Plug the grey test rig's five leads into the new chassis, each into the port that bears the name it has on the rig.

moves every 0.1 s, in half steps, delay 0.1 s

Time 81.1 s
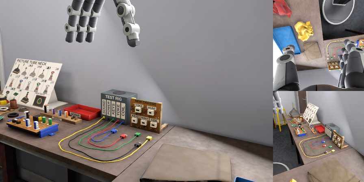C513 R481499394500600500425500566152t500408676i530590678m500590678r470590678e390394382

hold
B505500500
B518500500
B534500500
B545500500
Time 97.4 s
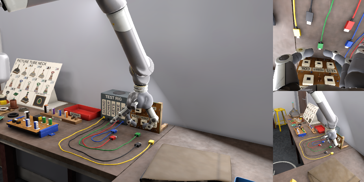C513 R507600511501599511407497537028t500473658i530625657m500524660r470624657e461455459

hold
hold
R500500500
hold
hold
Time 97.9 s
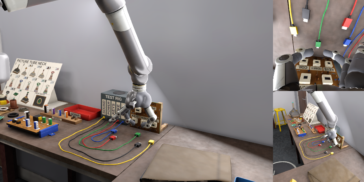C513 R506600512501599512407496537028t500473658i530625657m500524660r470624657e461455460

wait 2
R495514493500502500500
R493530486502504501500
R493544486
R495550490502502501500
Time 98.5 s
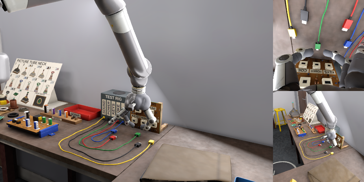C513 R505603511501599512408496538028t500473658i530625657m500524660r470624657e462457460

R495538496
R498522499e499516510
R501510498e498508509
R500504500
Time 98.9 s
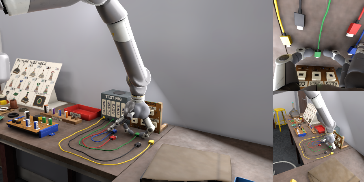C513 R504612510500599512408495539028t500473658i530625657m500524660r470624657e463463461

hold
hold
hold
Rt500504501m500495500
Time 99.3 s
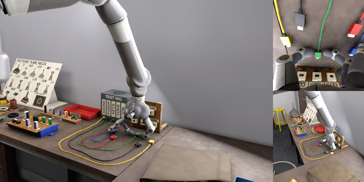C513 R504612510500599513408496539027t500474657i530625657m500524660r470624657e463463461

hold
Rt500504501m500495500
Rt500503500m500495500
Rt500503500m500495500
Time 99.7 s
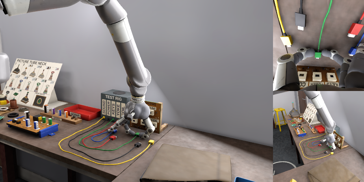C513 R504612510501599513408496539019t500477657i530625657m500519660r470624657e463463461

Rt500501499m500495498
Rt500509495i500497503m500484491r500495505
Rt500516491i500493506m500474483r500493506
Rt500518490i500491508m500472481r500493506
Rt500518491i500492507m500473482r500492506
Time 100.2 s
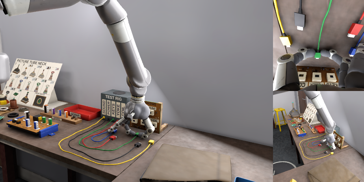C513 R504612510500599512408495539014t500479656i530623659m500516659r470621661e463463461

R500500500500500503500i500491507m500472482r500492506
R502500501503500508500i500490508r500492506
R503496500505500512500r500492505
R503492497507500514500t500518490i500493505r500493505
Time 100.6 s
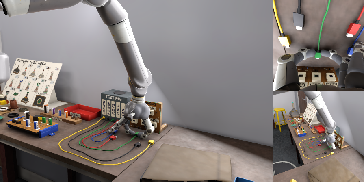C513 R504612510497599514408491539013t500479657i530615665m500516659r470611668e465464459

R500482500505500512500
R499466504m500471481r500496502
R492458512500502497500r500502499
R478462526498502490500i500501499r500502498
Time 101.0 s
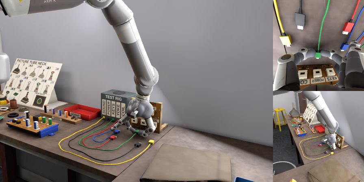C513 R504609510489598517409483539013t500480657i530607671m500516659r470606672e467464453

R467474541493502486500r500499500
R461494554492504482500
R468504555493504483500r500495503
R486504541r500495503
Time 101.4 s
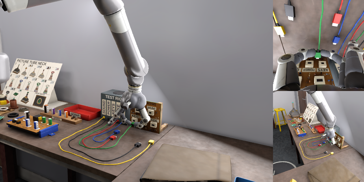C513 R498602518499599513409493541013t500480657i530603673m500516659r470604672e458455464

R499502523
hold
R499500502
hold
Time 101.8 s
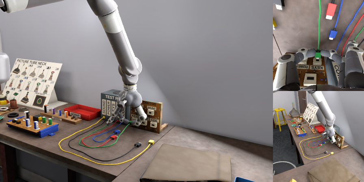C513 R496603524503599512409497542013t500480657i530603674m500516659r470599675e454456470

hold
hold
hold
R500500500
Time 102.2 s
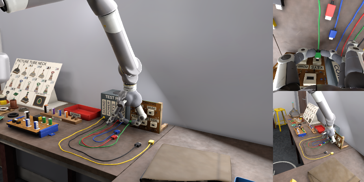C513 R496603524503599512409497542013t500480657i530603674m500516659r470599675e454456470

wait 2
R503500503
R505500507501500498500
R505500510
R505500510
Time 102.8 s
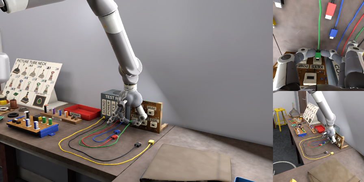C513 R497603525503599512409498542013t500480657i530603674m500516659r470599675e454457471

R503500508
R502500507
R503498508
R503498508
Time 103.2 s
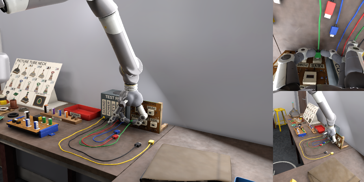C513 R497603527503599512409498542013t500480657i530603674m500516659r470599675e454458471

hold
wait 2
R505500510
R507500514
R510500516
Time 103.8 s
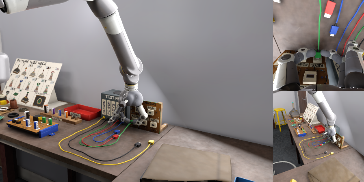C513 R498603527503599512409498542013t500480657i530603674m500516659r470599675e454458472

R510500519
R509500521
R507500522
R507500522
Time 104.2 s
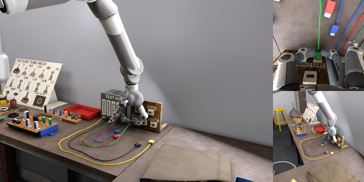C513 R498603528503599512409497542013t500480657i530603674m500516659r470599675e454459472

R504498522
hold
hold
R503500518
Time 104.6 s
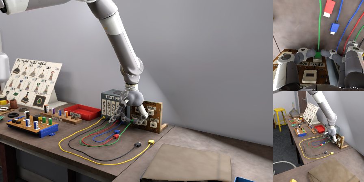C513 R498603529503599512410498543013t500480657i530603674m500516659r470599675e454459472

R501500520
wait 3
R498500511t500509496i500503498m500484492
R493500505t500501500i500501500m500499500
R495500503t500499500m500501500
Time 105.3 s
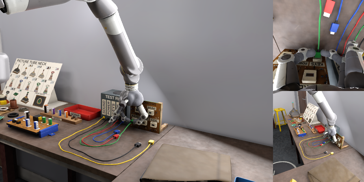C513 R498603529503599513410498543014t500479657i530602674m500516659r470599675e454459472

R499502502t500498500m500502500
Rt500497499i500500501m500503499
R500500500t500494500i500506496m500506499r500507496
R495488490t500494501i500511492m500506500r500514491
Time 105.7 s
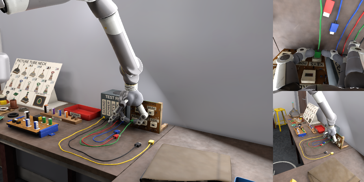C513 R498603529503599513409498542020t500476657i530604673m500519659r470599675e454459472

R494478479t500497501i500513491r500515491
R498476466t500500501i500519486r500514490
R505482454r500513490
R515492434500504500500i500508493
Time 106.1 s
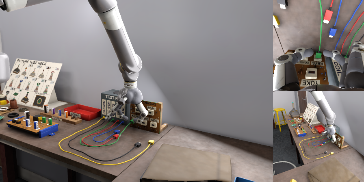C513 R497599523503599513409498542029t500472658i530617664m500524659r470616664e454454469

R521502412502506501500i500505496r500506495
R524504402503508500500i500505496
R523506401504510501500
R522506408504510501500i500503497r500501499
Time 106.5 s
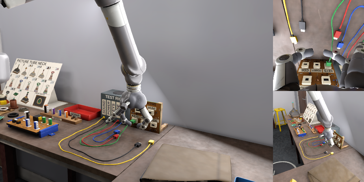C513 R502599504504599514412497547028t500473658i530623659m500525659r470624658e459449458

R521506418502508501500
R516504439
R509502463
R503500484r500502498
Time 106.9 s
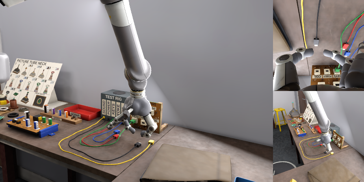C513 R505600488504599515414496551028t500473658i530624657m500525659r470623659e464447445

R500500494
hold
hold
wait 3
R497514495504500498500
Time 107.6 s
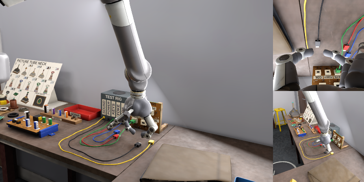C513 R506600487504599515414496551028t500473658i530624657m500525659r470623659e465447444

R495530488508502499500
R492544485507502501500
R495548488507500501500
R495538496
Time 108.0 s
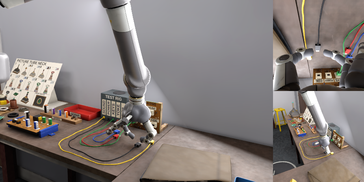C513 R505606485504598519414494551028t500473658i530624657m500525659r470623659e468451440

R498522499
R501510498
hold
hold
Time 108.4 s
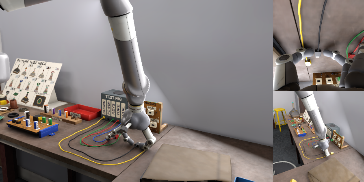C513 R504611484504598521414493551027t500474657i530624657m500525659r470623659e470456438

hold
Rt500504501m500496501r500502498
hold
Rm500495501
Rt500503501m500495500
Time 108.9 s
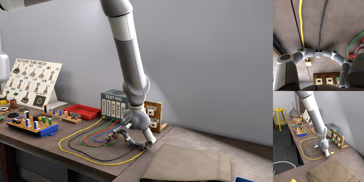C513 R505612484505598521414493551021t500477657i530624657m500521660r470622660e470456438

Rm500494500
Rt500503500m500498499
Rt500505497i500497502m500488494r500501499
Rt500513493i500493506m500478486r500498502
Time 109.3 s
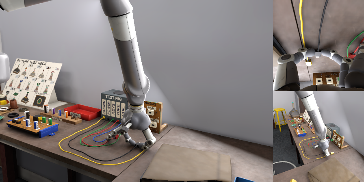C513 R505611484505598521414493551017t500478658i530624657m500518661r470622660e470456438

Rt500518490i500492506m500470480r500494505
R497502500i500492506r500492506
Ri500492506r500491506
Rt500518490i500492506r500493505
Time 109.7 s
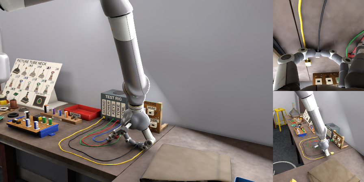C513 R504612484504598521414493551013t500479657i530618662m500516659r470615665e470456438

R501502498500500503500i500492506m500471481r500492505
R501502498505500507500i500492505r500492505
R501498498506500511500i500492505r500492505e512512468
R501494498508500512500i500492505r500492505
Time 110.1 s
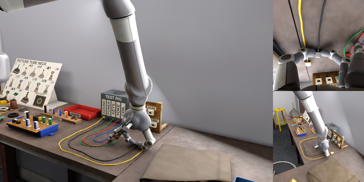C513 R504611484500597524415487550013t500480657i530611667m500516659r470608670e472457434

R500484500505500510500i500492505r500492504
R500472500t500517491i500492505m500472483r500494503
R499462510502500501500t500514493i500492504m500477487r500494503
R499458526t500510495i500491504m500482490r500492504
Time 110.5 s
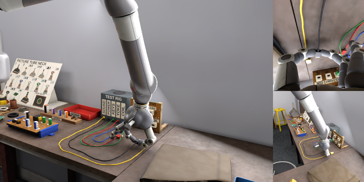C513 R504607484494596526415481550013t500480657i530602673m500516660r470599674e473457429

R503466545497498497500t500508497i500491504m500485493r500494503
R505482571494494495500r500497501
R503498588492492493500t500510495i500498501m500483491
R504506596492492491500t500509495m500485492
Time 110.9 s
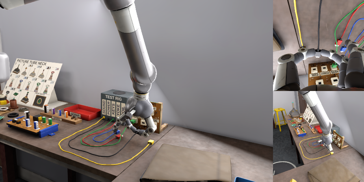C513 R505601497496597524414484548014t500479658i530593677m500516660r470593677e470452436

R506506590492494491500t500510495i500501500m500484491r500501499
R507502578495496493500
R508502558498496496500m500484492
R508502536t500509495m500485492
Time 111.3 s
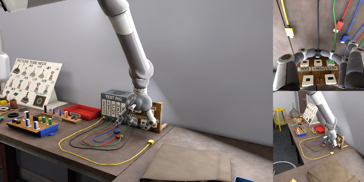C513 R506602515500598519411491545014t500479658i530594677m500516660r470594677e465457455

R505500518
R503500505
hold
hold
hold
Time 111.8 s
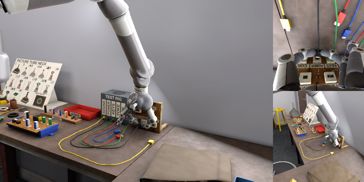C513 R507602519500598519411492544014t500479658i530594677m500516660r470594676e464459458

Ri500515492r500514493
Ri500518490r500518490
Ri500517490r500517490
Ri500517488r500517488
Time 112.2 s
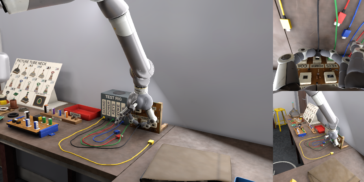C513 R507602519500598520411492544014t500479658i530608669m500516660r470607669e464459458

Ri500515488r500513490
Ri500512490r500510492
Rr500506495
Rr500504497
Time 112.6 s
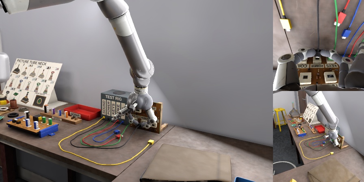C513 R507602519500598520411492544014t500479658i530625656m500516660r470623658e464459458

hold
hold
R503498505498500499500
R506498508498500496500
R505500510
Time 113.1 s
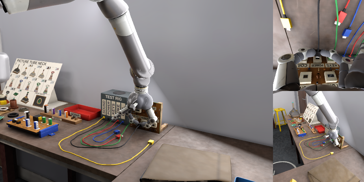C513 R508602519501598519410492544014t500479658i530626655m500516660r470626656e463459458

R503500508
R505500507
R505500507
R502500507
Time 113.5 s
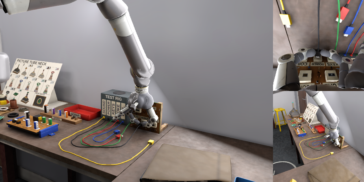C513 R509602521502598519410494544014t500479658i530626655m500516660r470626656e463460460

R503498508
hold
hold
R505500510
R507500514
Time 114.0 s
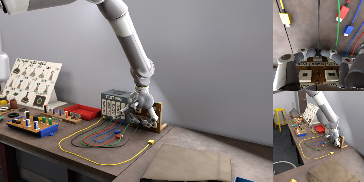C513 R509602521502598519410494544014t500479657i530626655m500516660r470626656e463461460

R508500518
R511500520
R508502518
R507502519
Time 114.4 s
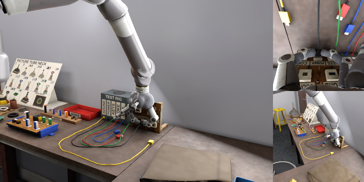C513 R510602522502598519411493544014t500480657i530626655m500517660r470626656e463462461

R504502520
R503502518
hold
hold
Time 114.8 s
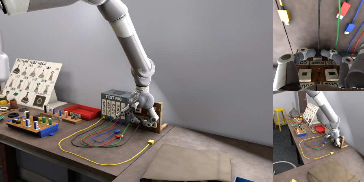C513 R510602523502598519411494544014t500479657i530626655m500516660r470626656e463462461

R499500510t500504498m500492496
R496500505t500501500m500499500
R497500503t500499500m500501500
R499500502t500498500m500502500
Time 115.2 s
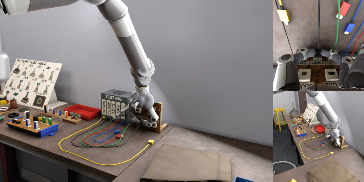C513 R510602523502598519410494544015t500479657i530626655m500517660r470626656e463461461

R500500503t500496500m500503500
R500498500t500494501i500499500m500506500
R495490490i500499501m500506500
R489480482t500498501m500504500r500499501
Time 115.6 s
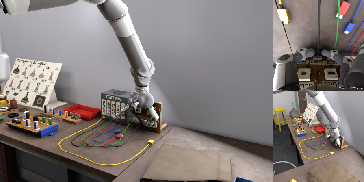C513 R510602523502598519410494544022t500475657i530626655m500521660r470626656e463461461

R479476484
R464484490501502498500i500499501
R440494496504504495500
R418504497507504495500
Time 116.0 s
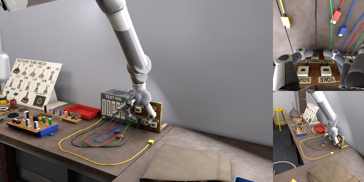C513 R505598520503598520411494544029t500473658i530625656m500525660r470625657e461454459

R410508496510504495500
R416510496508504494500
R438508499505502497500
R460506500
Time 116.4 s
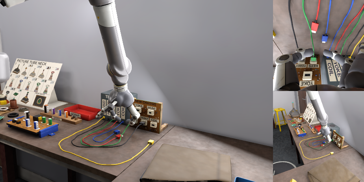C513 R486599520508596525412495547028t500473658i530625656m500525660r470625657e455446463

R483502498500500500500
hold
hold
hold
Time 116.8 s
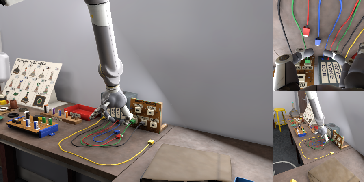C513 R481600519509596526412495547028t500473658i530625656m500525660r470625657e453444465

hold
hold
hold
R486504498500498500500
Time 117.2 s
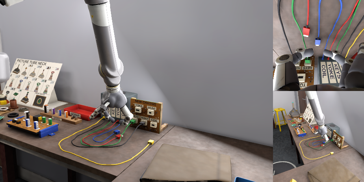C513 R481600520509596526412495547028t500473658i530625656m500525660r470625657e453444465

R470508495500496500500
R466514494501494498500
R473522492
R492528491500498500500
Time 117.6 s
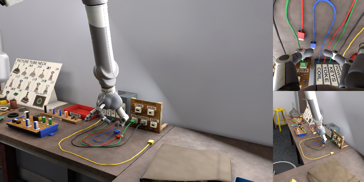C513 R475602519509596527411496544028t500473658i530625656m500525660r470625657e452445466

R509530492
R522528493
R527524494
R518520497
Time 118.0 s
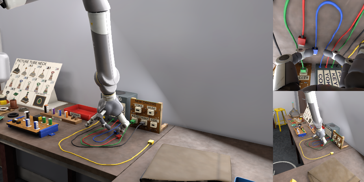C513 R478609517508596527410496544028t500474657i530625656m500525660r470625657e455450466

R508520499
R500516503
hold
Rt500498502
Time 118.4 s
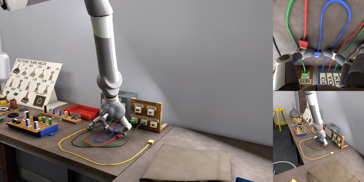C513 R479612517508596527410495544027t500474657i530626656m500525660r470625657e457453465

hold
Rt500503501i500499501m500495500
Rt500504501
Rm500495500
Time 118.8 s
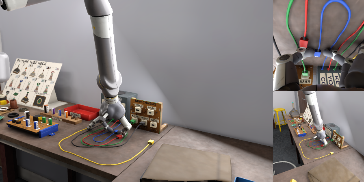C513 R479611517508596527410496544024t500475658i530626656m500522660r470625657e457453465

Rt500504500m500495500
Rm500495500
Rt500499500m500499499
Rt500506497i500495504m500488494r500496503
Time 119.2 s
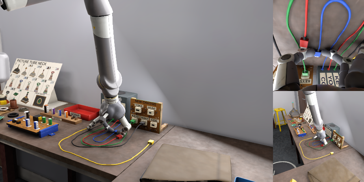C513 R479611517508596527410496544017t500478658i530626656m500518661r470625657e457453465

Rt500513493i500493506m500477486r500493506
Rt500518490i500493506m500471481r500493506
Rt500519490i500493506m500472482r500492506
Ri500493506r500492506
